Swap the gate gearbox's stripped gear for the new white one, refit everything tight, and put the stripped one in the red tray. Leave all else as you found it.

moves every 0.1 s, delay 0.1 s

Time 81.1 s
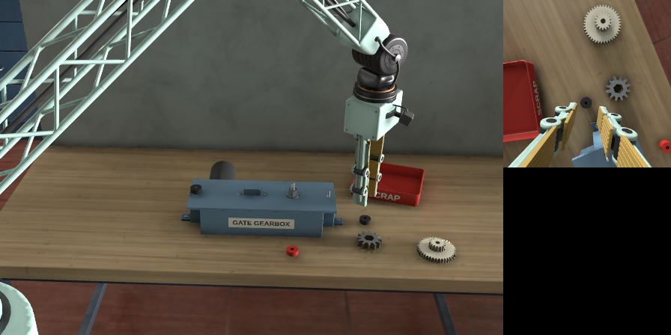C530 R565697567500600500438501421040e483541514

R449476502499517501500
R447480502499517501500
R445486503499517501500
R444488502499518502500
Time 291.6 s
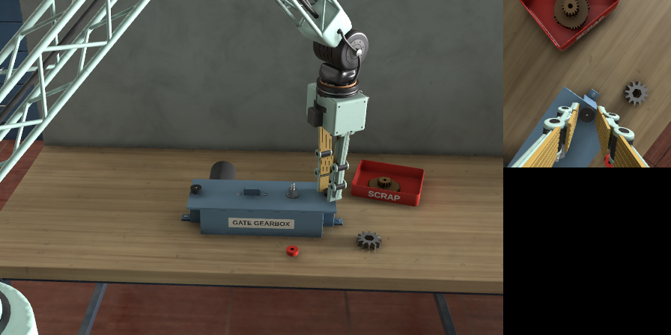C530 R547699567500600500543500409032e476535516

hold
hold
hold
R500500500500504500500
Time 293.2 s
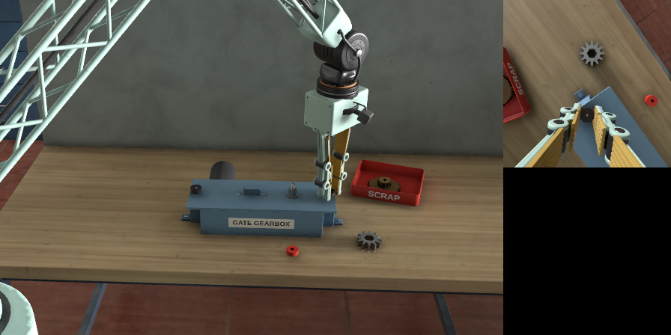C530 R547699567500600500418500443024e476535515

R500500500500540500500
R500500500500540500500
R500500500500540500500
R500500500500540500500
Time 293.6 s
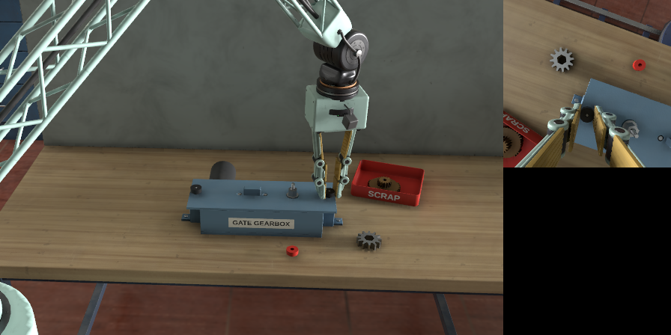C530 R547699567500600500400500499024e476535515

R500500500500540500500
R500500500500537500500
R500500500500531500500
R500500500500522500500
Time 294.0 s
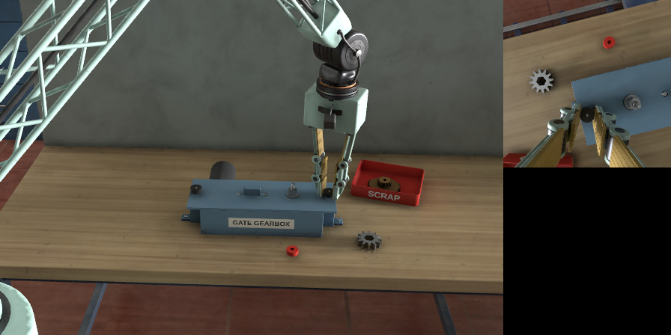C530 R547699567500600500414500552024e476535515

R500500500500511500500
hold
hold
R500500500500506500500
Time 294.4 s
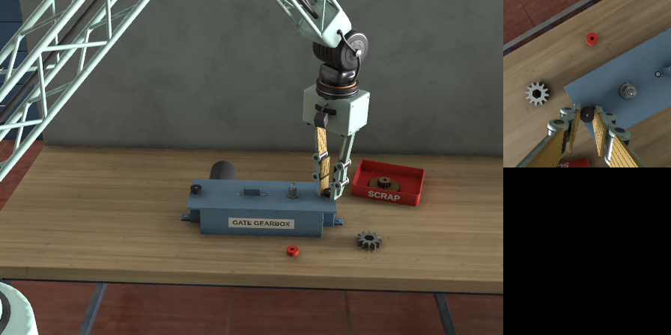C530 R547699567500600500423500563024e476535515

R500500500500514500500
R500500500500522500500
R500500500500527500500
R500500500500529500500
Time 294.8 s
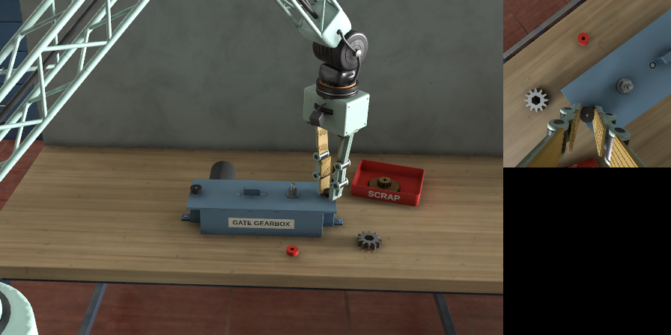C530 R547699567500600500443500582024e476535515

R500500500500529500500
R500500500500530500500
R500500500500530500500
R500500500500526500500
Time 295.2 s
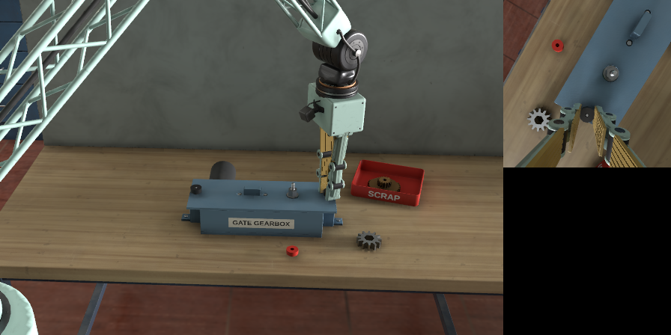C530 R547699567500600500475500597024e475535516

R500500500500520500500
R500500500500512500500
hold
hold
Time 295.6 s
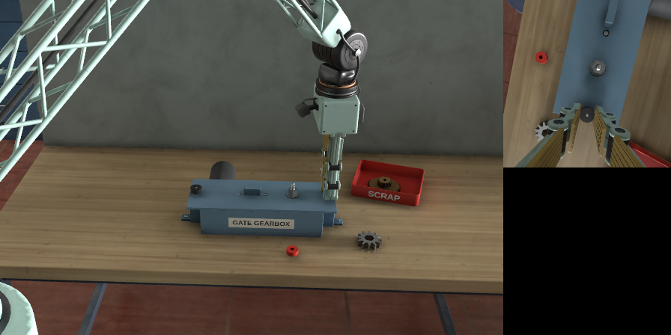C530 R547699567500600500496500600024e475535516

R500500500500502500515
hold
hold
hold
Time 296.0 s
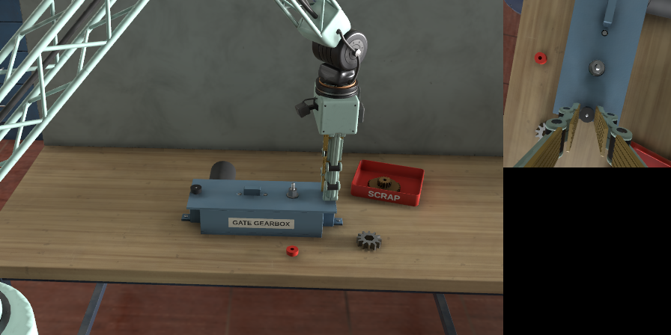C530 R547699567500600500498500600040e475535516

hold
hold
R500494500
R500486500
R501477499500497500500
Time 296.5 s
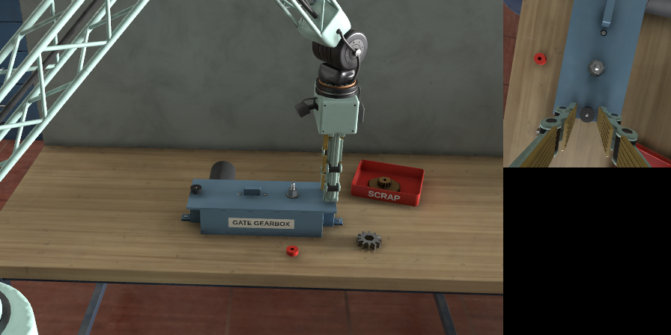C530 R547697567500600500498500600040e474534515

R503473497500492501529
R508477492500487501500
R514487486500485500500
R521499481500484500500
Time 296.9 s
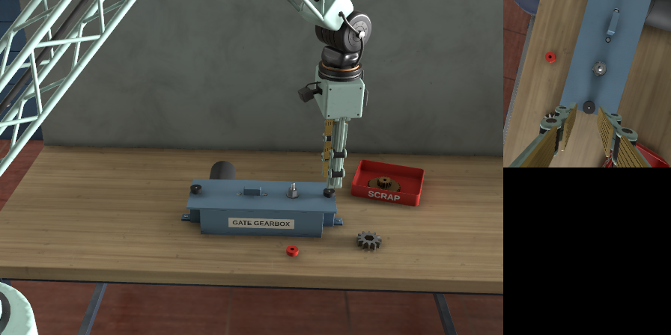C530 R550687564500600500482500598055e473530511

R524507477500484500500
R527516474500484500500
R527521474500484500500
R525526475499484500500
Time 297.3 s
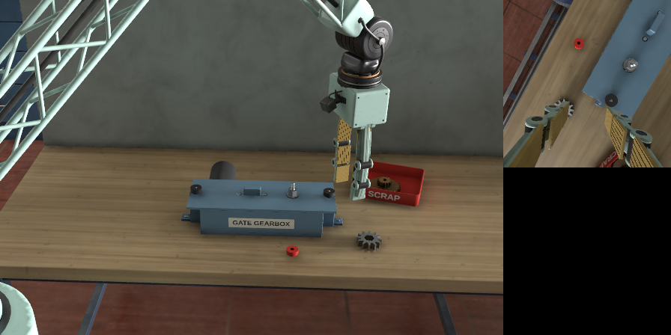C530 R559691555500600501462499593069e481535506

R522530478499484499500
R517534484500487499500
R511534490500490499500
R505528495
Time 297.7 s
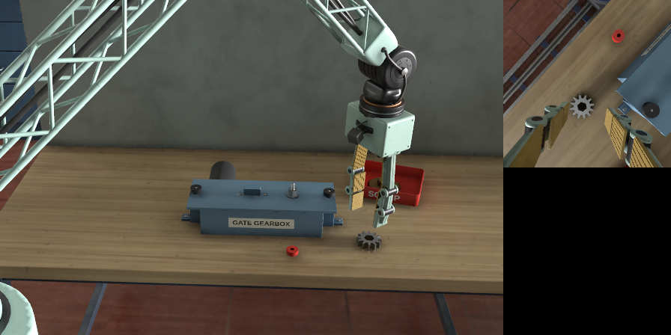C530 R567704547498600500444499583069e491544505

R501518499500498498500
R500508500
hold
R500500501
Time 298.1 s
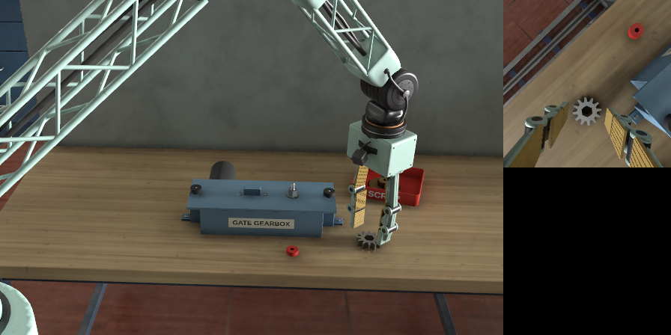C530 R568711546500600500441499580069e492546505

hold
hold
hold
R500503500
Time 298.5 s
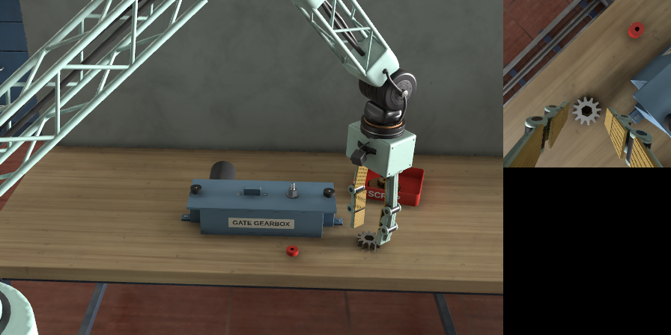C530 R568711546500600500441500580069e492546505

R500507500
R500511499
R500513499
R500511500
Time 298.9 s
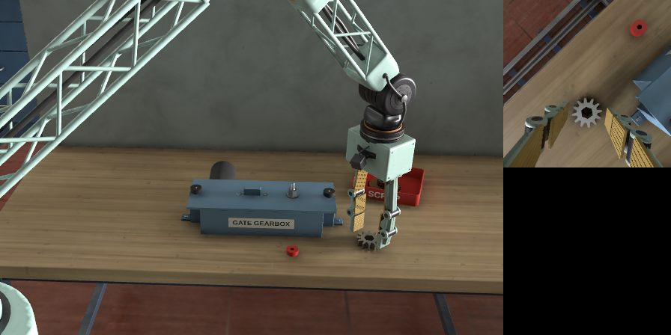C530 R568716546500600500441500581069e494548506

R500508501
R500503500
hold
R500500500
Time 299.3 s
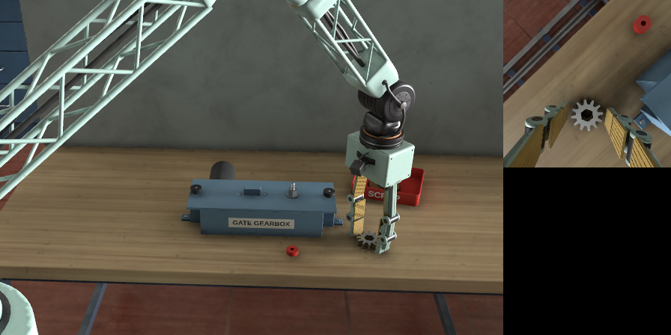C530 R568717546500600500441500581069e494549507

R500500500500499500474
hold
hold
hold
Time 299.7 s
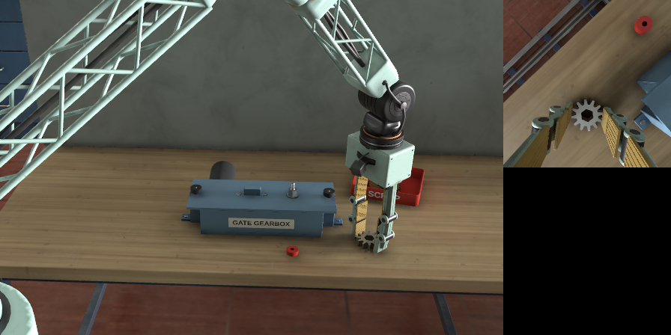C530 R568717546500600500440500580048e495549507

hold
hold
R500500500500500500493
hold
R500500500500500500504
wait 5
R500494500
R499487500
R497474502500497500500
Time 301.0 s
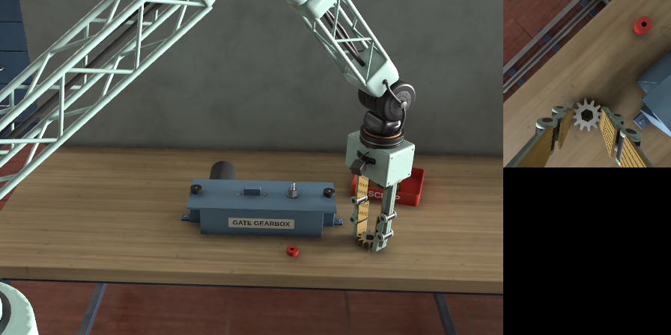C530 R568715546500600500440500580048e494548506

R493464504500494500500
R486456507499491500500
R479454510499488501500
R473457514499487501500
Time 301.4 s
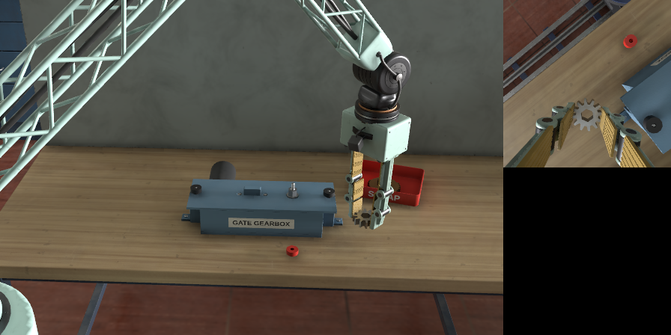C530 R563698549501600500430500572048e484536505

R467461517500487501500
R462467520500487501500
R460471521500487501500
R457478522499487502500
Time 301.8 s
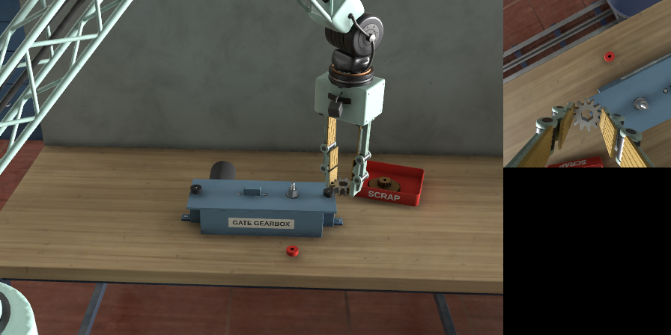C530 R548684557502600501418501557048e470525506

R455484523499487502500
R456496523500487502500
R460507520500487502500
R472520514500489502500
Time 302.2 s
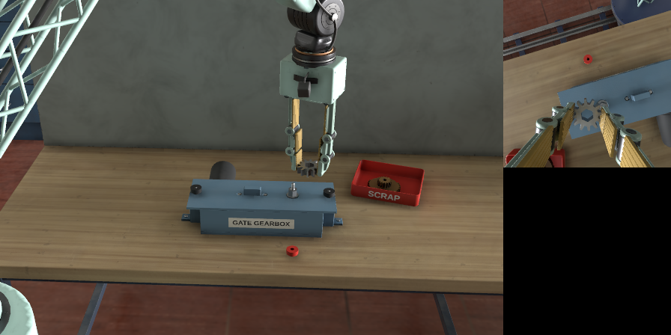C530 R530681566501600500409501541048e459519510

R484527509500492502500
R494526503501495501500
R498519501
R500511500501500500500
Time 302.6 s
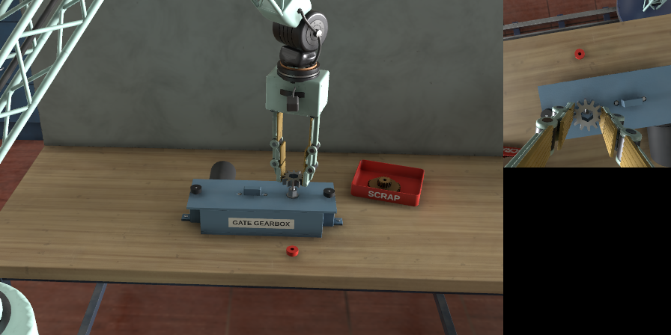C530 R526691568500600500406500533048e461523514

R501509500
hold
R500502500
hold
